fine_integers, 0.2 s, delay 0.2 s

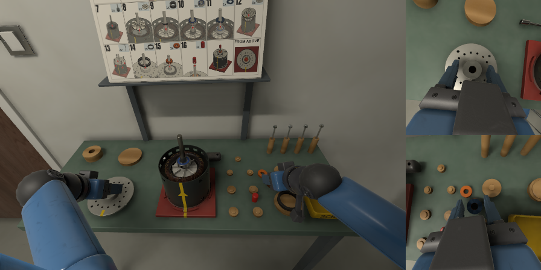R 476 -81 812, 64 6 -76, 9 -100 0, 48. L 468 445 828, 57 -7 -82, -12 -99 0, 66. Base. Camera 105 140 1314, 77 -1 -64, -5 -100 -5
47580,-8133,81194,-29180,-1371,-10672,4763,46767,44475,82781,29571,-1719,9320,6565,0,0,0

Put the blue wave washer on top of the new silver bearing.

47595,-8133,81003,-29178,-1360,-10660,763,46770,44480,82774,29569,-1722,9320,6565,17,17,0
